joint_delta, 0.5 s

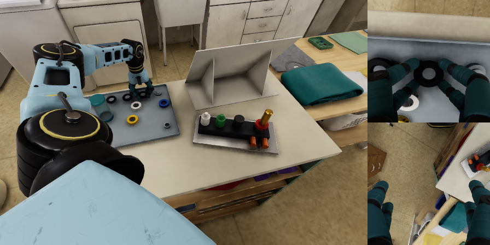R joints 138 7 -139 35 -33 110 108, 541 -179 488, 0 0 -100, 0 100 0, 112, tips 19 -66 131, 19 66 131, -19 66 131, -19 -66 131. L joints 58 79 -80 58 -83 68 -50, 395 637 22, 0 0 -100, 89 -45 0, 26, tips 18 21 131, 19 -21 131, -19 -22 131, -19 22 131. Torso joints 784. Base. Head 46 52. Camera 106 56 597, 42 44 -79, 72 -69 0

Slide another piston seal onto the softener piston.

R501501500502500499500500 L522608518743455534650483t500486495i500520492m500520492r500480492 B500500500 E500500
